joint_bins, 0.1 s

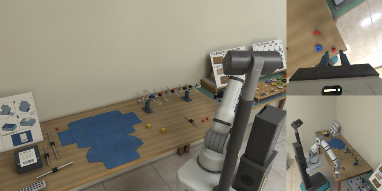R joints 79 29 106 0 45 -37, 154 -504 50, 0 0 -100, -67 -74 0, 34. Torso joints 386. Base. Camera -329 1009 1003, 58 -65 -49, -74 -68 2

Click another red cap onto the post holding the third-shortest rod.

128 128 128 128 128 128 79 128 128 128 128
